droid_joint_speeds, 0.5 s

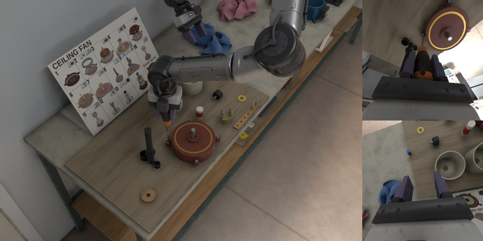R joints -16 -2 -21 104 34 -96 82, 210 4 179, -33 58 -75, 87 50 0, 50. L joints 38 55 -72 92 59 -66 102, 435 361 205, -1 0 -100, -89 45 1, 33. Torso joints 670. Base. Camera 615 1105 1105, -19 -60 -78, -96 30 0

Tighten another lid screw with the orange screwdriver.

[0.00, 0.00, 0.00, 0.00, 0.00, 0.00, 0.00, 0.47, 0.00, -0.01, -0.02, -0.01, -0.02, 0.02, -0.14, 1.00, 0.000, 0.000, 0.000, 0.000]
